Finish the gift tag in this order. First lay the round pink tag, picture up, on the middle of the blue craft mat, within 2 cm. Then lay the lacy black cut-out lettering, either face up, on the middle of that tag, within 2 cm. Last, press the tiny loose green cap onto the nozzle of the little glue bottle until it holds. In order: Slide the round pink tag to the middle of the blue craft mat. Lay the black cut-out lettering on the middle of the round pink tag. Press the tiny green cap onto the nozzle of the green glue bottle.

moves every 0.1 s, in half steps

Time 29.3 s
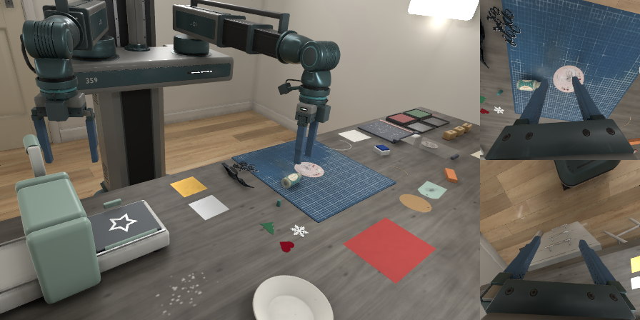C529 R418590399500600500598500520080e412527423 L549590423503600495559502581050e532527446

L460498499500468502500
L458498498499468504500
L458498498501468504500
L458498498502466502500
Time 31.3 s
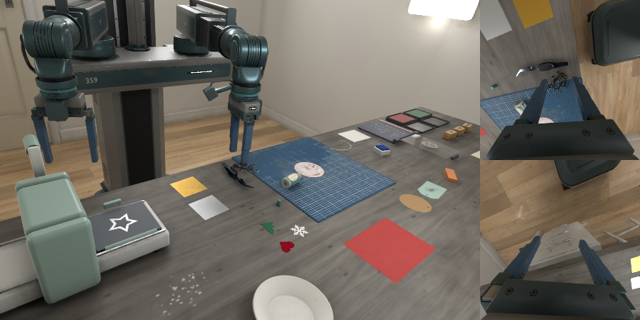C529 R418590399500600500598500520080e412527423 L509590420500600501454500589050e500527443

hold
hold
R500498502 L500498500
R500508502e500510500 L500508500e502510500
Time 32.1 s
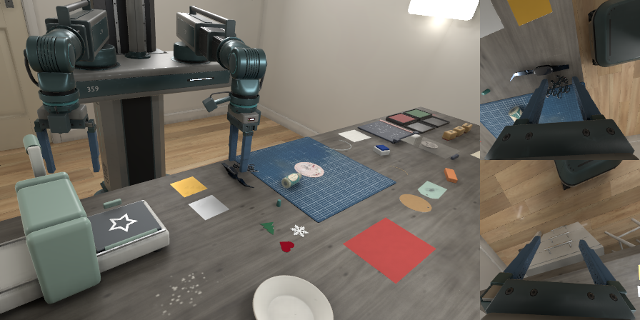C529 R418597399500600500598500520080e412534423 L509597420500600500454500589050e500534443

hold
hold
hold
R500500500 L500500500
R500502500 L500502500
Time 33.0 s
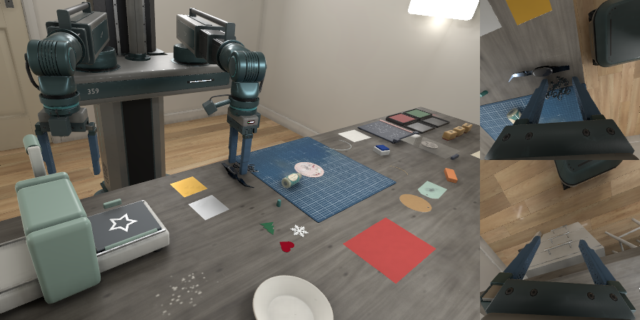C529 R418598399500600500598500520080e412535423 L509598420500600500454500589050e500535443

hold
hold
hold
R500498502 L500498502
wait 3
R500500502 L500500502
hold
hold
R500498500
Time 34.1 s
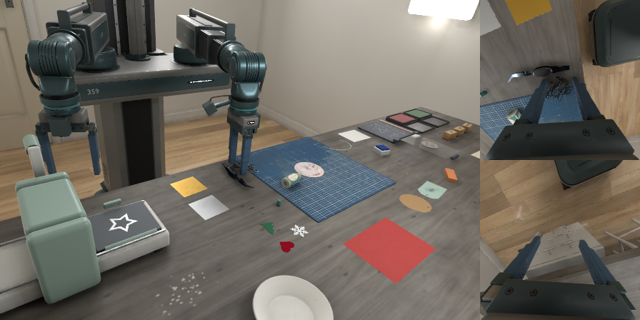C529 R418598399500600500598500520080e412536423 L509598420500600501454500589049e500536443

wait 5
R500496502
hold
hold
L500496502
hold
hold
hold
hold
L498496500500500500497
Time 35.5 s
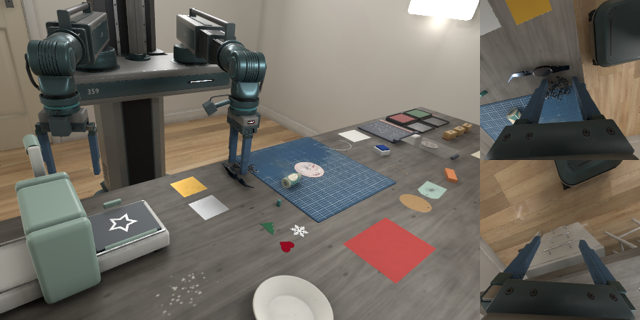C529 R418598399500600500598500520080e412535423 L509598420500600500454500589050e500535443

L498496500500500500496
L500496502
hold
L500496502498500500497
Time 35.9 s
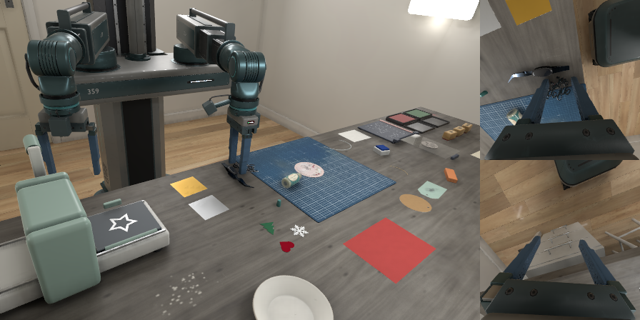C529 R418598399500600500598500520080e412535423 L509598420500600500454500589042e500535443

hold
L500496502500500500497
hold
L500496502500500500497
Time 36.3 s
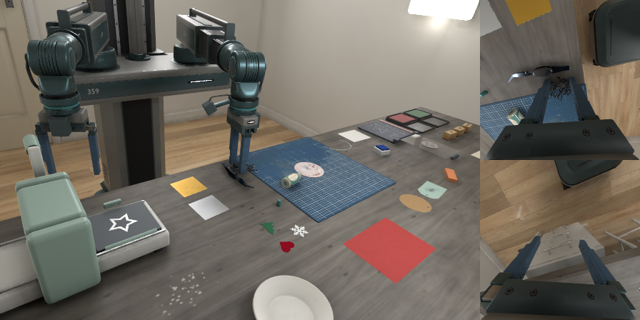C529 R418598399500600500598500520080e412535423 L509598420500600500454500589038e500535444

hold
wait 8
R500492502 L500492502
R500480502e500484500 L500480502e502484498
R500466502e500470500 L500466502e502470498
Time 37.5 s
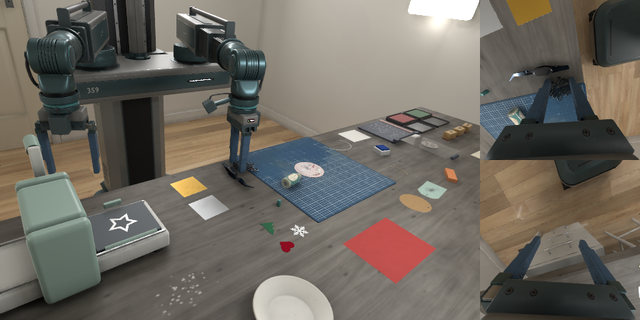C529 R418597399500600500598500520080e412534423 L509597420500600500454500589038e500534444

R500460502e500462500 L500460500e502462498
R500462502e500466500 L500462500e502466498
R500476500e500480500 L500476502e502480500
hold
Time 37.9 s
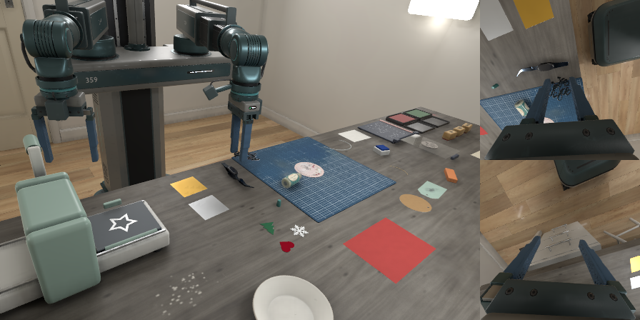C529 R418590399500600500598500520080e412527423 L509590420500600500454500589038e500527444

hold
hold
hold
L524498503
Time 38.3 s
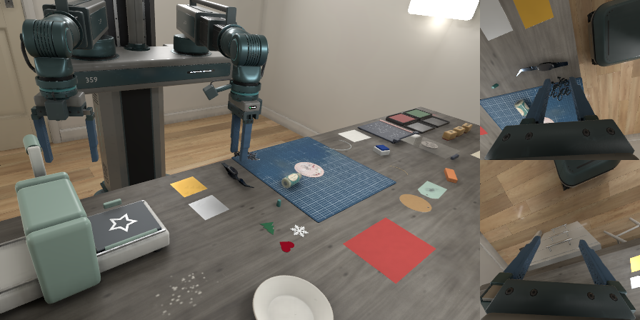C529 R418590399500600500598500520080e412527423 L509590420500600500454500589038e500527444

L552498507
R500498502 L569498509
L580498509
L587498510
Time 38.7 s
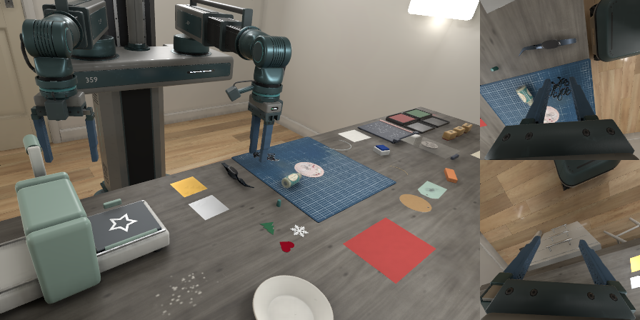C529 R418590399500600500598500520080e412527423 L523590421500600500454500589038e512527444

L591498510
L589498512
L583498511
L571498509
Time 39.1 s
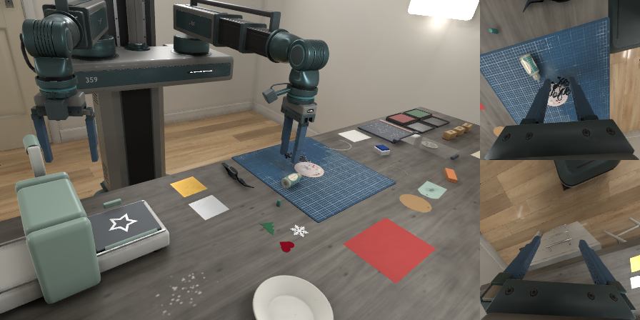C529 R418590399500600500598500520080e412527423 L543590423500600500454500589038e529527444

L557498508
L532498504
hold
hold
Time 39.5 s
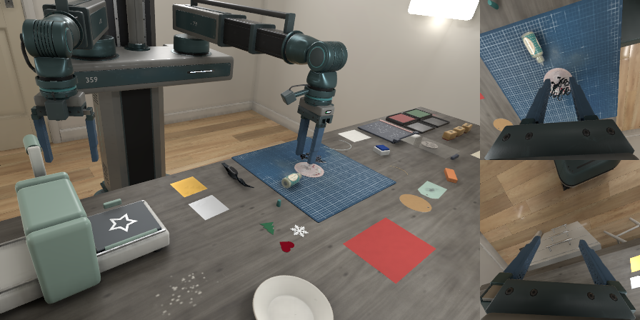C529 R418590399500600500598500520080e412527423 L551590424500600500454500589038e536527444

hold
hold
R500508502e500510500 L500508502e500510500
R500524502e500526500 L500524502e500526500
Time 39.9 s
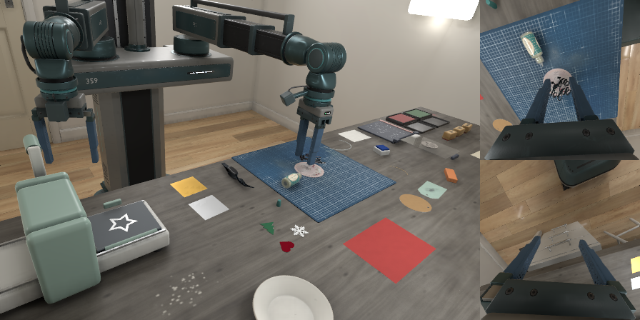C529 R418591399500600500598500520080e412528423 L551591424500600500454500589038e536528444

R500534502e500538500 L500534502e500538500
R498532502e500534500 L500532500e500534500
R498520502e500522500 L500520502e500522498
L498504502
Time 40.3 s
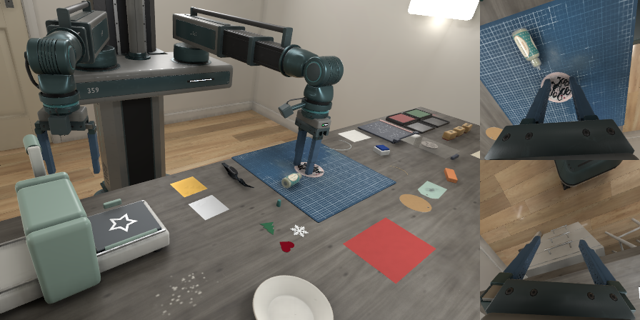C529 R418597399500600500598500520080e412535423 L551597424500600500454500589038e536535444

hold
hold
hold
L500496502500500500510
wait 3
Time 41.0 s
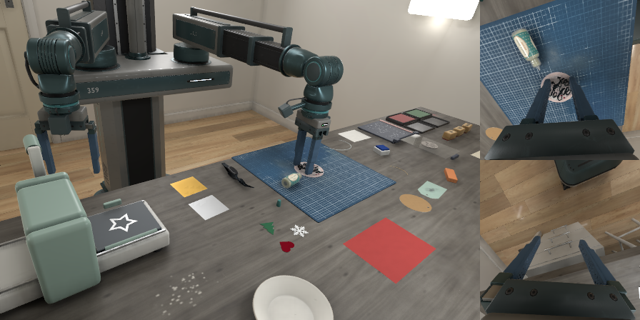C529 R418597399500600500598500520080e412535423 L551597424500600500454500589038e536535444

hold
hold
hold
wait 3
R500492502 L500492500
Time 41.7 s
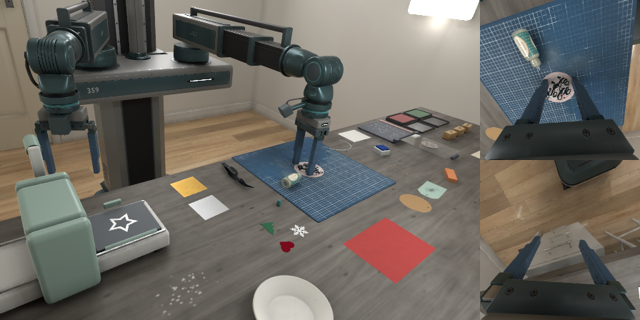C529 R418597399500600500598500520080e412535423 L551597424500600500454500589048e536535444

R500480502e500482500 L500480500e500482500
R500468502e500470500 L498468502e500470500
R500464502e500466500 L498464502e500466502
R500472502e500474500 L500472502e500474500
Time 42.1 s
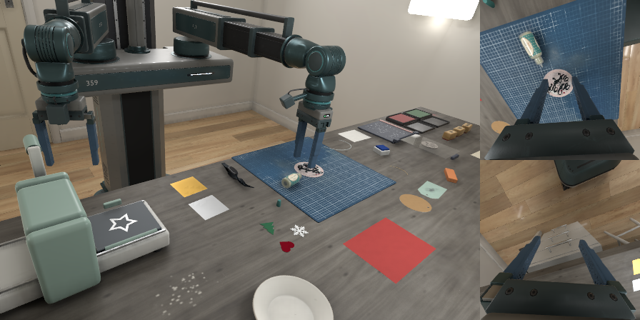C529 R418591399500600500598500520080e412529423 L551591424500600500454500589048e536529444

L500486502
hold
R498498500
hold
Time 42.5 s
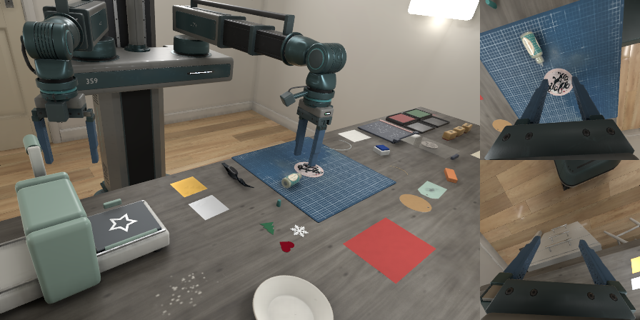C529 R418591399500600500598500520080e412528423 L551591424500600500454500589048e536528444

hold
R500498502 L493496489490494511493
L485494474481490520500
L483490463479490523500
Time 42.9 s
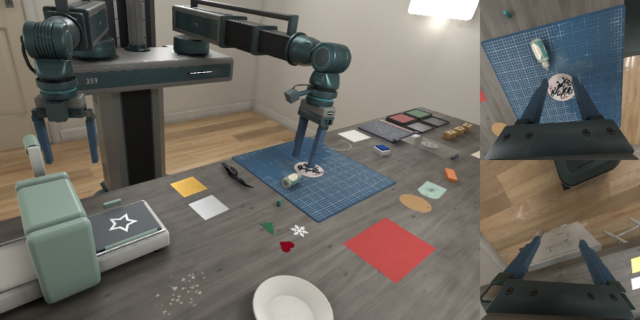C529 R418591399500600500598500520080e412528423 L549590420491599491449503586048e539528445

L479486459479490523500
L478482455481490524500
L474478450481490524493
L473474448481488524500
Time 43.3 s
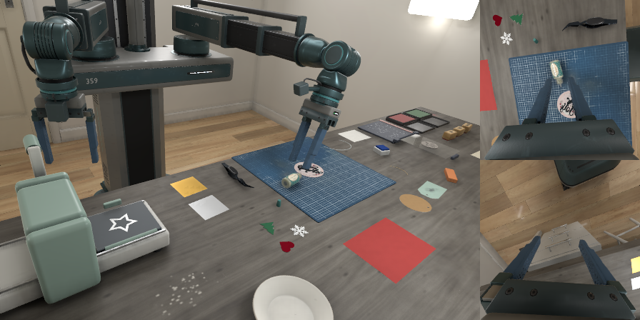C529 R418591399500600500598500520080e412528423 L544587409474594476442505581034e543528444

L473472446481488524494
L473470446483490524500
L473468446483492522500
L473466448485492522500
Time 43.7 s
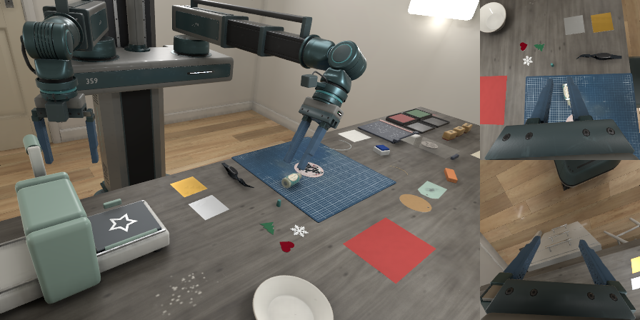C529 R418591399500600500598500520080e412528423 L538581396461584462435504576028e546528441

L472466450485492520500
L476468454487492519500
L477468459490492517500
L481472463490494515500
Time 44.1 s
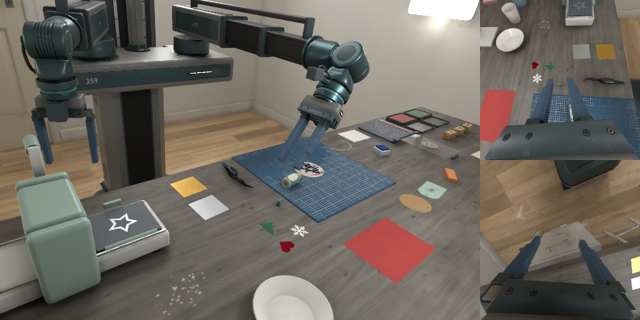C529 R418591399500600500598500520080e412528423 L532575386453574453430501572028e547528436

L486476472492496511500
L492484485495498507500
hold
hold
hold
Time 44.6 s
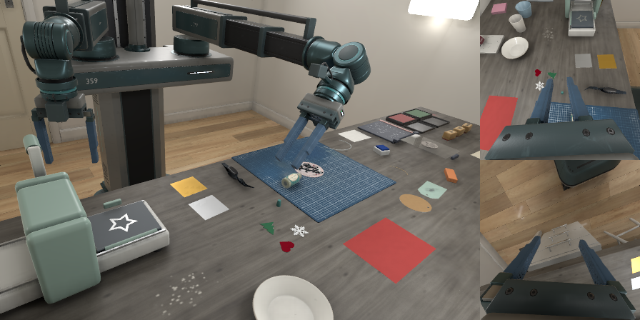C529 R418591399500600500598500520080e412528423 L531572383450571450429500571028e547528434

R500502502 L500500502
R500512502e500516500 L500512502e498516502
R500528502e500530500 L500528502e498530502
R500542502e500540500 L498542502e496540499
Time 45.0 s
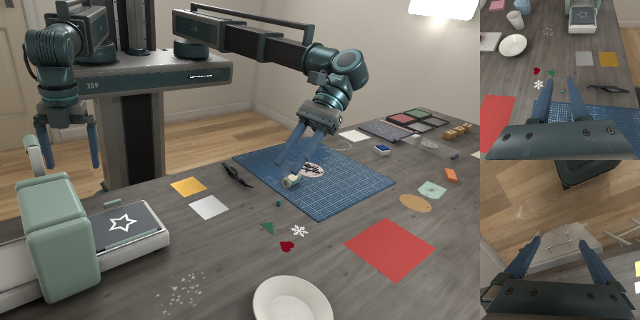C529 R418595399500600500598500520080e412531423 L531577383450571450429500571028e547531434

R500552502e500544500 L498552502e494544497
R498554502e500544500 L500552502e494544497
R498554502e500542500 L500550502e498542498
R500554502e500542500 L500548502e498542500
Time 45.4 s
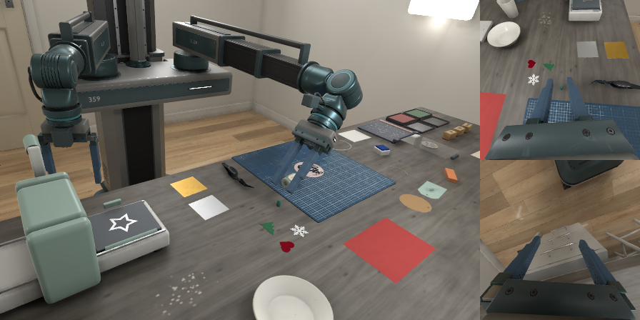C529 R418605399500600500598500520080e412541423 L531588383451572451429500571028e546541434

R500552502e500542500 L500546502e498542500
R500548500e500542500 L500542502e500542502
R500538500e500540500 L500532502e503540506
R500520502e500522500 Le501522504
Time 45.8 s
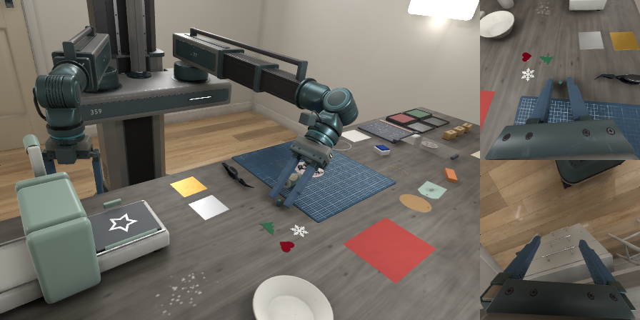C529 R418615399500600500598500520080e412551423 L531596383450571450429500571028e547551434

hold
hold
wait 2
L500498502500500500493
hold
